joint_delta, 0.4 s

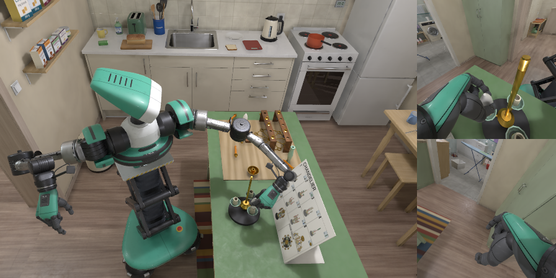R joints 117 112 -75 135 88 -89 55, 327 -398 379, 12 22 -97, 87 -49 -1, 42, tips 15 8 124, 15 86 125, 6 44 75, -10 40 66, -21 39 59. L joints 87 55 -96 49 140 -90 -62, 493 359 161, -44 -25 -86, -49 87 -1, 9, tips 21 -29 123, 22 -60 124, 6 -45 63, -11 -43 56, -22 -42 51. Torso joints 290. Base. Camera 1015 -260 1278, -62 40 -68, 52 86 4

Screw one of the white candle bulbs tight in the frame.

R498492499498497499505501t500500500m500500500r500500500l500500500 L498480500465498485487491t501475491i498521490m500500500r500500500l500500500 B500500500
